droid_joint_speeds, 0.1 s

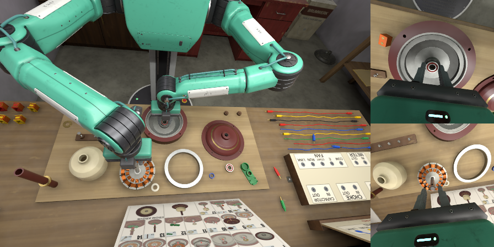R joints 93 22 -88 76 -88 94 -127, 687 -96 174, 0 0 -100, -1 100 0, 30. L joints 94 19 -107 111 87 -74 94, 467 3 42, 1 0 -100, -2 100 0, 34. Torso joints 576. Base. Camera 848 -26 694, -49 16 -86, 6 99 15

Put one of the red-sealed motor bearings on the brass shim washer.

[0.00, 0.00, 0.00, 0.00, 0.00, 0.00, 0.00, 0.73, 0.00, 0.00, 0.00, 0.00, 0.00, 0.00, 0.00, 0.56, 0.000, 0.000, 0.000, 0.00]
